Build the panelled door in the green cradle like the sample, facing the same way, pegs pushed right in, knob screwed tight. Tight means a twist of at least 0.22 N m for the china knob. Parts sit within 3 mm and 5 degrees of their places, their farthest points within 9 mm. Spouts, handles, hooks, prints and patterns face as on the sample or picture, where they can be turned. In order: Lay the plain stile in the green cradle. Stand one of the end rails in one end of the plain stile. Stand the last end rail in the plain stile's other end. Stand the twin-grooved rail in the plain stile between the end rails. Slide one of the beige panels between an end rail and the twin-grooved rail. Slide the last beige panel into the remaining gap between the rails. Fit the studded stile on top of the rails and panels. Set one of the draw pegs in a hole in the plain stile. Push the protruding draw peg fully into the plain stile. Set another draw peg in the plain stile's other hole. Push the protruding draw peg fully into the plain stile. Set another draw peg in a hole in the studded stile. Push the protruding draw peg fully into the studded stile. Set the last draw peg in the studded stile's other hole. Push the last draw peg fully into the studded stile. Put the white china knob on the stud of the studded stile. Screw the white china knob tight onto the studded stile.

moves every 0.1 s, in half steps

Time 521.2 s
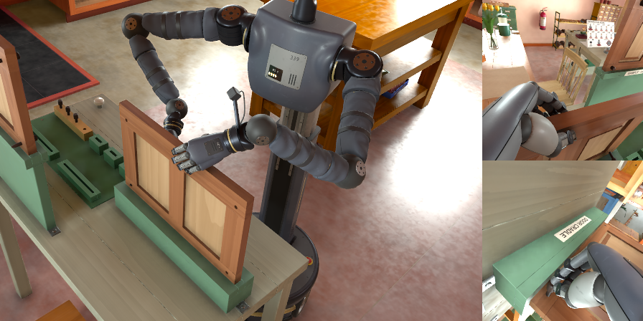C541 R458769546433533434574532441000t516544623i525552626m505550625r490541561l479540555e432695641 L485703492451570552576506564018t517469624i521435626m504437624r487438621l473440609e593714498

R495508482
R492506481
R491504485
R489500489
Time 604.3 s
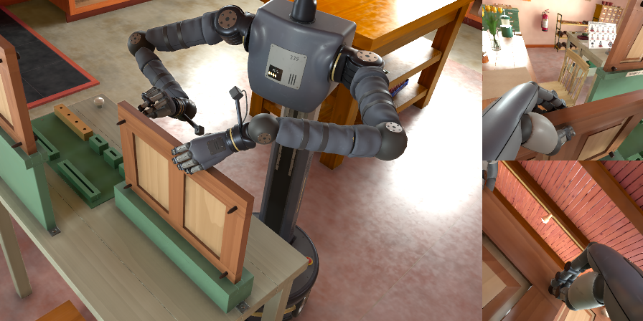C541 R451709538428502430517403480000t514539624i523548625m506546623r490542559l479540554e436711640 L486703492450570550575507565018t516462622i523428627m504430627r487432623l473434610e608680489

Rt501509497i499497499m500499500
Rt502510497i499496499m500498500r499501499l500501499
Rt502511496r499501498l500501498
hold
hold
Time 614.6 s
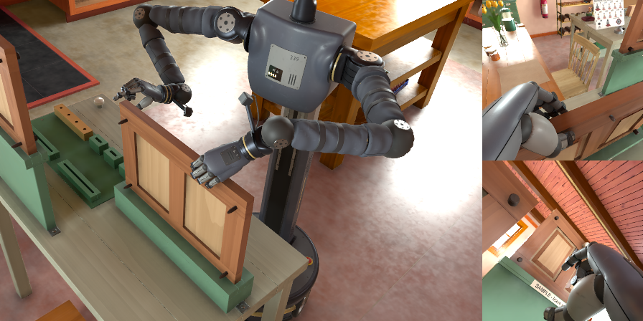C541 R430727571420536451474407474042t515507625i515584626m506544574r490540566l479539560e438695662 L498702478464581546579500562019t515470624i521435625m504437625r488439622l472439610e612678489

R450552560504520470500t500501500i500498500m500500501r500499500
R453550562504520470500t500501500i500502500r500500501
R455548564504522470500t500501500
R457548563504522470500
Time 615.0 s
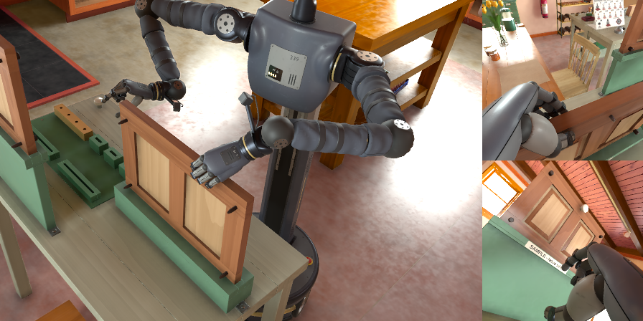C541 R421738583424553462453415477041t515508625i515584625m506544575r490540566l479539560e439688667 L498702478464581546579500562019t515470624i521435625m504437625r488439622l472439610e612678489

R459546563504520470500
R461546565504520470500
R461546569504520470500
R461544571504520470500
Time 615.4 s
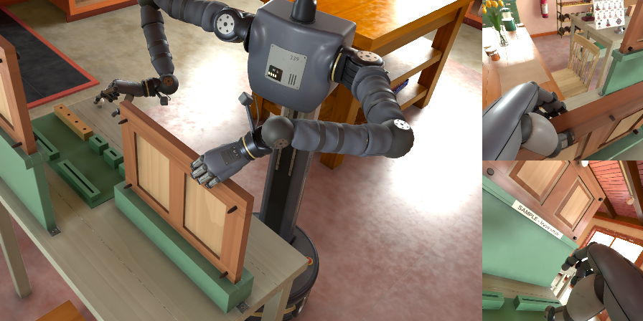C541 R412748597433569475432428484041t515509624i515585625m506544575r490540566l479539560e441680671 L498702478464581546579500562019t515470624i521435625m504437625r488439622l472439610e612678489

R461542573504520470500
R462542575504522470500e516464521
R464542577504522470500
R466542579502520470500
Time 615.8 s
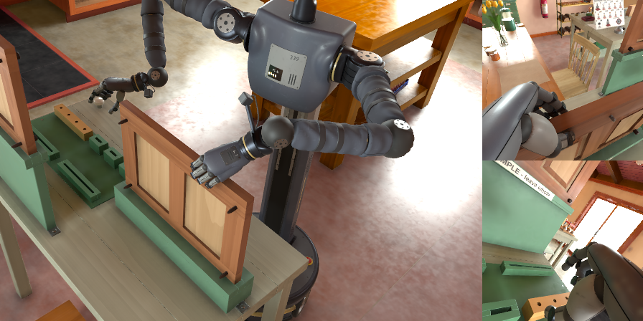C541 R403760615449585487415448495041t515509624i515585625m506544575r490540566l479539560e444672675 L498702478464581546579500562019t515470624i521435625m504437625r488439622l472439610e612677489

R466542585502520470500
R467540587504520470500
R467540587504518470500
R467538587502518470500
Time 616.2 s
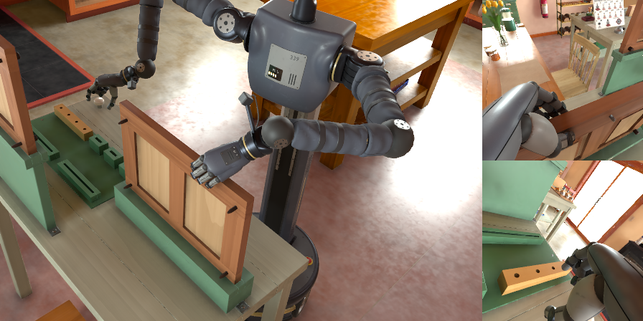C541 R397769633468594494405468507041t515509624i515585625m506544575r490540566l479539560e447665677 L498702478464581546579500562019t515470624i521435625m504437625r488439622l472439610e612678489

R469538591502518470500
R471538592504518472500
R473536590504518474500 Lr500505497
R476530580502516476500
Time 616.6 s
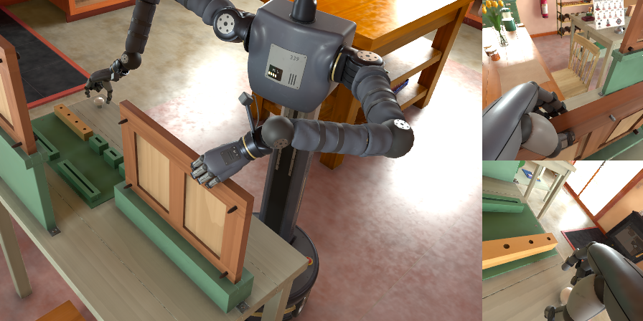C541 R392777651485599498403486518041t515509624i515585625m506544575r490540566l479539560e447663677 L498702478464581546579500562019t515470624i521435625m504437625r488439622l472439610e612678489

R479526570500512480500
R486518551501508486500
R492512533501506490500 Lm500505498r501503499
R497506514
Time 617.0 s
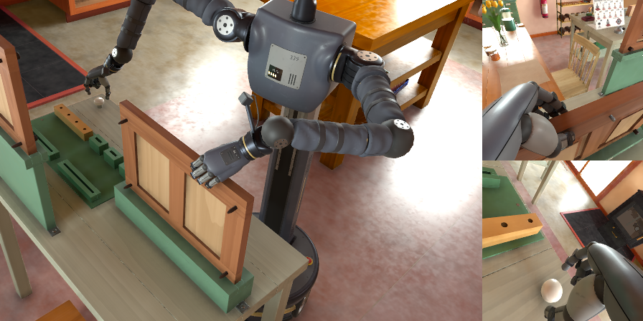C541 R388782664499600499404499526041t515509624i515585625m506544575r490540566l479539560e446663675 L498702478464581546579500562019t515470624i521435625m504437625r487439621l472439610e612678489

hold
hold
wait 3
R502500502
hold
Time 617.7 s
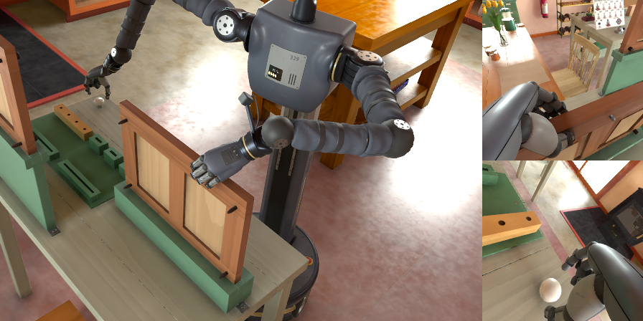C541 R388782665500600499404500527041t515509624i515585625m506544575r490540566l479539560e446664675 L498702478464581546579500562019t515470624i521435625m504437625r488438621l472439610e612678489

hold
R500498502
hold
R500500500t500503500i500496500
R500510500t500504500i500495500
R500520500502500500500t500504500i500495500
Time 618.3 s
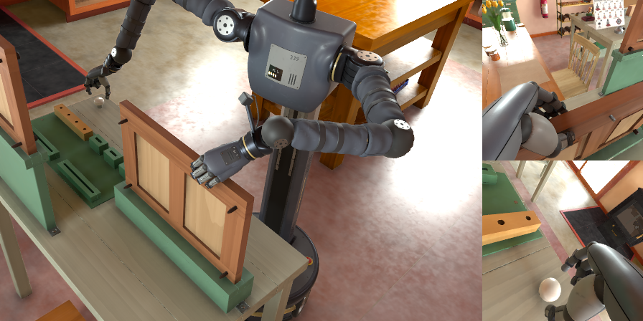C541 R388783665500600499404500527037t515511624i515582625m506544575r490540566l479539560e446664675 L498702478464581546579500562019t515470624i521435625m504437625r488438621l472439610e612677489

R500528502t500504500i500497500
R500530502t500503500i500498500
R500526500i500496500m500500499r500500499
R500518500t500506499i500491499m500500497r500500497l500500498
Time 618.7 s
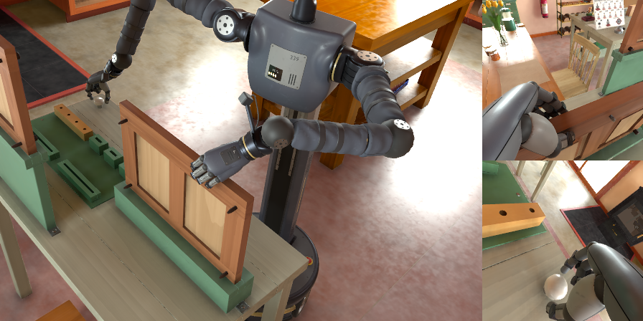C541 R388788665500600500404500527032t515514624i515578625m506544575r490540566l479539560e444669674 L498702478464581546579500562019t515470624i521435625m504437625r488438621l472439610e612677489

Rt500502500i500498500m500500499r500500499l501500500
Rt500499500i500503500m500500501r500500501l500500501
Rt500498500l500500501
Rt500499500
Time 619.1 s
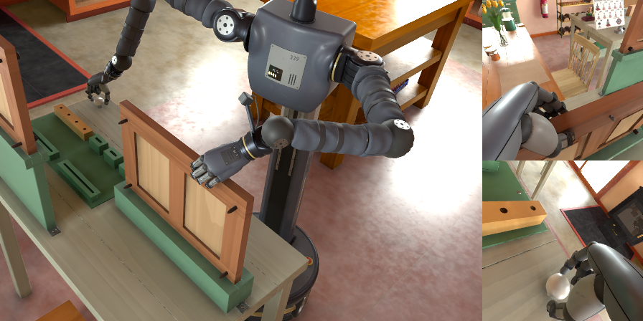C541 R388790665500600500404500527030t515516624i515577625m506544574r490540566l479539560e444670674 L498702478464581546579500562019t515470624i521435625m504437625r488438621l472439610e612677489

Rt500504500i500496500
Rt500505500
Rt500505500i500495500
Rt500504500i500495500
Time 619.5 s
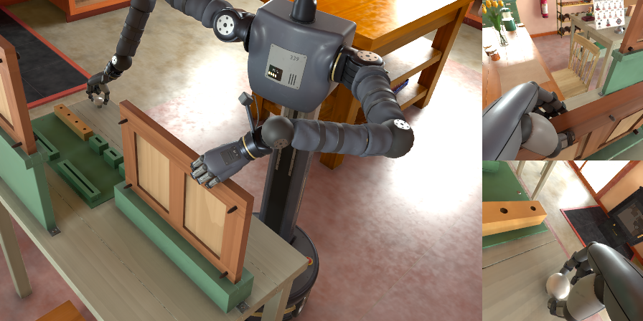C541 R388790665500600500404500527023t515521624i515572625m506544574r490540566l479539560e444670674 L498702478464581546579500562019t515470624i521435625m504437625r488438621l472439610e612678489

Rt500504500
Rt500501500i500499500
Rt500506499i500494499m500500498r500500499l500500499
Rt501511498i501489498m500500497r500500497l501500497
Rt501512497i502488497m500500497
Rt501514497i502486497m500500497r500500497l501501497
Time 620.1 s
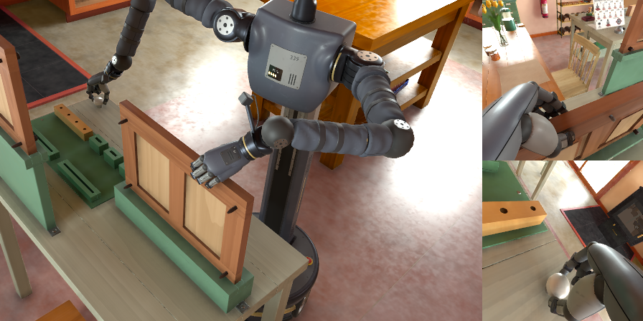C541 R388790665500600500404500527020t515522624i516571625m506544571r490540563l479539557e444670674 L498702478464581546579500562019t515470624i521435625m504437625r488438621l472439610e612678489

Rm500500497r500500497
Ri501487497m500500497r500500497l500500498
Rm500500497r500500497l500500498
hold
R500492500m500500497r500501497l500501498
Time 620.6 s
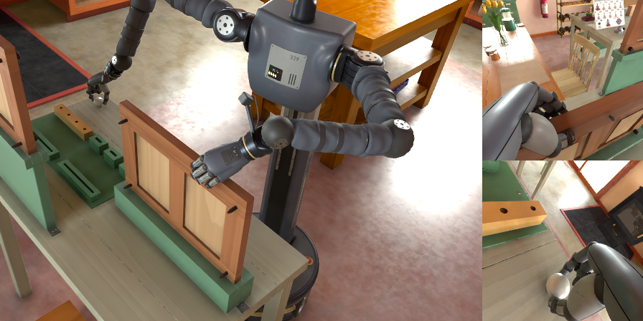C541 R388790665500600500404500527020t515522624i515571625m506544567r490540560l479540554e444670674 L498702478464581546579500562019t515470624i521435625m504437625r488438621l472439610e612678489

R502484498
R503476492502498502500m500500497l500501498
R509474481504494506500m500501498r499501498
R515476463507486510500
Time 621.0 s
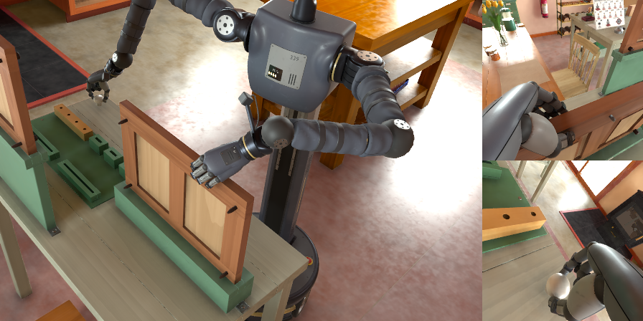C541 R389786663498600502403498525020t515522624i515571625m506544564r490541557l478541552e445667675 L498702478464581546579500562019t515470624i521435625m504437625r488438621l472439610e612677489

R520480446511482513500
R525488434513478517500m500501499r500502499l500501499
R530494425515474519500
R532494419516472521500
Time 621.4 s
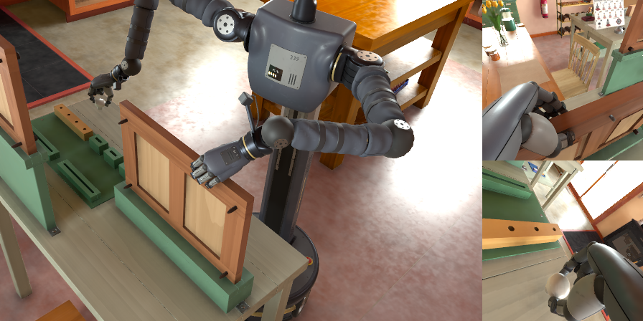C541 R393783653488599509402487512021t515522624i515571625m506545563r490542556l478542551e445668675 L498702478464581546579500562019t515470624i521435625m504437625r488438621l472439610e612678489

R534490419516472521500
R536490421516472521500
R538488421516474521500
R540488423516474521500
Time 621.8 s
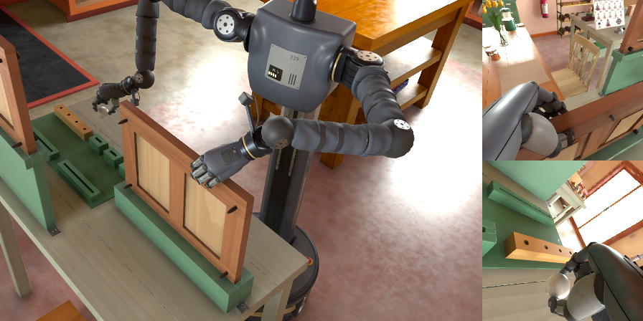C541 R400780634468593517406470486021t515522624i515571625m506545563r490543556l478542551e442675673 L498702478464581546579500562019t515470624i521435625m504437625r488438621l472439610e612677489

R540486423516472521500
R540484425516472521500
R542482425516472521500
R544482424516472521500
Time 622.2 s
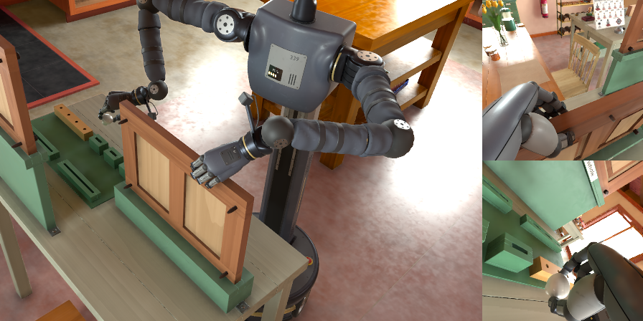C541 R407777619453586519414460467021t515522624i515571625m506545563r490543556l478542551e440684669 L498702478464581546579500562019t515470624i521435625m504437625r488438621l472439610e612677489

R544480424514472521500
R546478424514474521500
R546476424516474521500
R548474424516472521500
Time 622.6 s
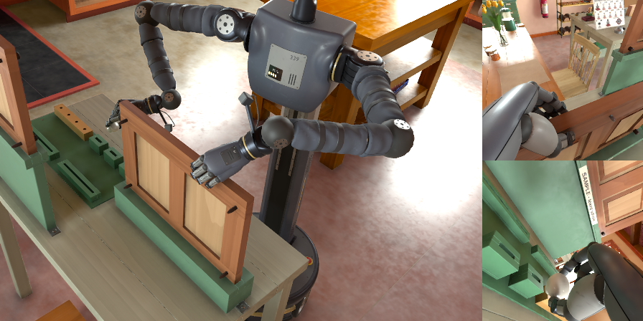C541 R418771601435574517432453444021t515522624i515571625m506545563r490543556l478542551e439696664 L498702478464581546579500562019t515470624i521435625m504437625r488438621l472439610e612677489

R549474426516472521500
R553474428516472521500 Lt501480494r500504498
R553472428516472521500
R553468428516472523500e499540460
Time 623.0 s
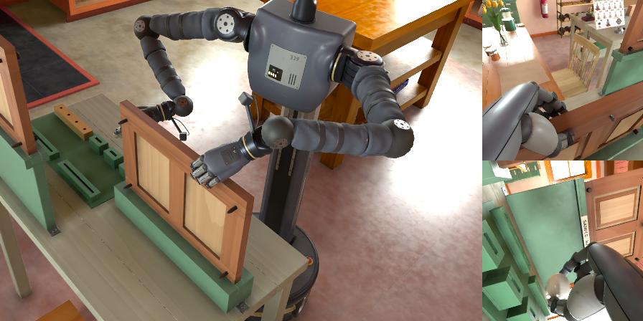C541 R427765587423563511450451428021t515522624i515571625m506545563r490543556l478542551e439706657 L498702478464581546579500562019t515471624i521436625m504437625r488439621l472439610e612677489

R552466426516472523500e499536456
R554464426516472521500e501534456
R557464427516472521500e501532458
R557462429514472521500e502530454
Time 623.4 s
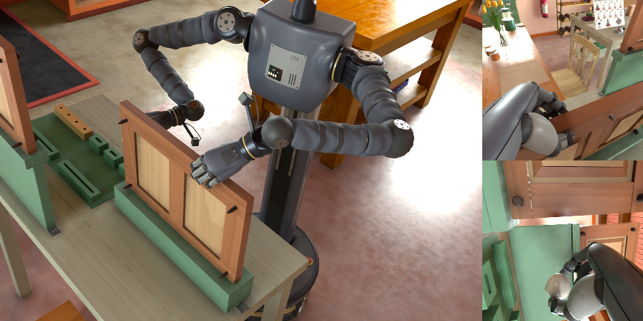C541 R439756569412547499477455414021t515522624i515571625m506545563r490543556l478542551e439713648 L498702478464581546579500562019t515471624i521436625m504437625r488439620l472439610e612678489

R557460429516474521500 Lr500502499
R559458429516474521500
R559458429516472521500
R559456431516472521500
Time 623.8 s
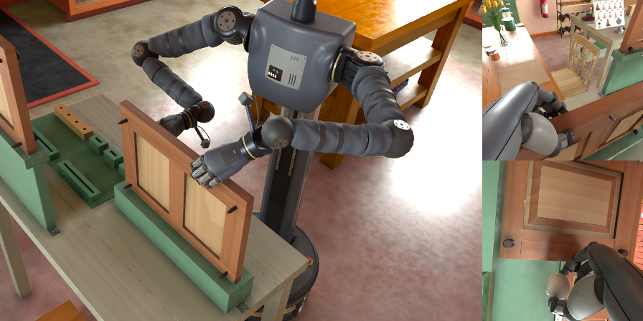C541 R450748555407535488498463407021t515522624i515571625m506545563r490543556l478542551e440719637 L498702478464581546579500562019t515471624i521435625m504437625r487438620l472439610e612678489

R561452433516472523500e501508440
R561452433516472523500e501502436
R561450433516472521500e501498436
R561450435516472521500e503496436
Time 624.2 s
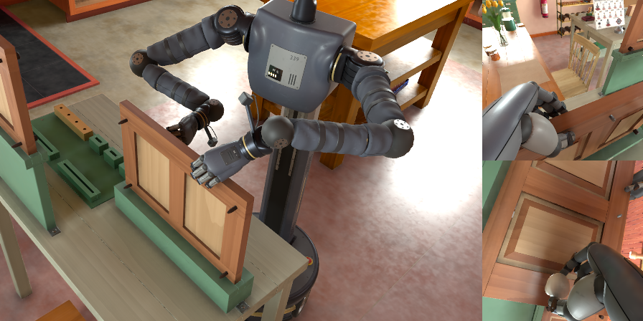C541 R464737538407521471525477406021t515522624i515571625m506545563r490543556l478542551e440720624 L498702478464581546579500562019t515471624i521435625m504437625r487438620l472439610e612678489

R562448439516472521500e503488434
R562446441516474521500
R560446441516474521500
R558446445516472521500
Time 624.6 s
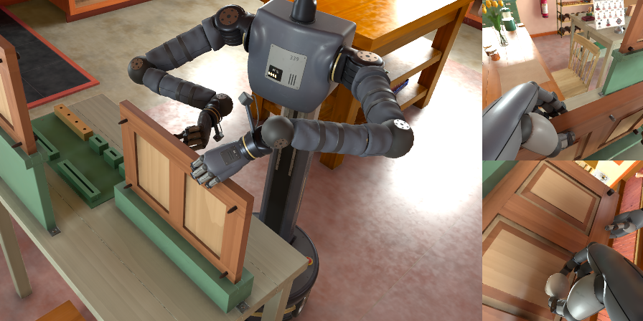C541 R477725524411511455545494411021t515522624i515571625m506545563r490543556l478542551e441718609 L498702478464581546579500562019t515471624i521435625m504437625r487438620l472439610e612678489

R556446448516472521500e501460438
R554446452516474521500
R551446456516474521500
R543452461515474519500
